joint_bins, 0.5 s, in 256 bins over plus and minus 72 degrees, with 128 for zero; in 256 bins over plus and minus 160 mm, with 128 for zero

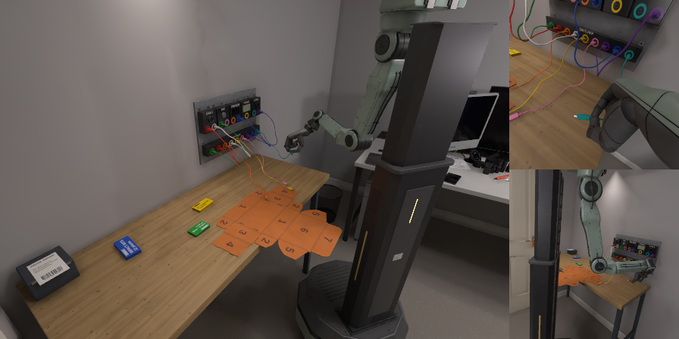R joints 0 9 91 40 -86 -38, 527 161 95, -28 25 -93, 67 74 0, 0, tips 23 49 128, 25 62 131, 8 54 76, -14 52 67. Torso joints 784. Base. Camera -739 787 689, 85 -26 -45, -30 -96 0

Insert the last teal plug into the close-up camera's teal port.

111 117 164 90 143 199 1 128 128 128 128 128 128 128 128 128 128 128 128 128 128 128 128
